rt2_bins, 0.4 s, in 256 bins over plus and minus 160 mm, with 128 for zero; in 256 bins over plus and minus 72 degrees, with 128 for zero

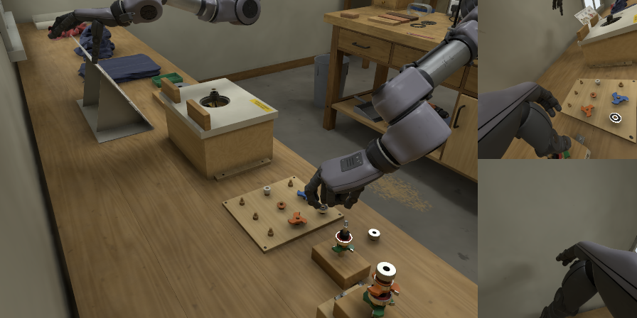R 680 -173 1189, 58 -12 -80, 67 -50 56, 96, tips 15 -12 123, 26 105 124, 5 106 125, -16 106 122, -40 102 103. L 343 477 979, -3 -14 -99, -80 60 -6, 46, tips 15 -17 125, 23 -80 126, 5 -77 125, -11 -41 63, -27 -39 56. Base. Camera 795 921 1463, -40 -75 -53, -87 49 -3

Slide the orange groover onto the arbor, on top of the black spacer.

0 128 128 128 128 128 128 0 128 128 128 128 128 128 128 128 128 128 128 128 128 128 128 123 70 97 146 113 106 93 128 130 128 128 127 128 128 126 128 128 128 129 128 129 130 128 128 128
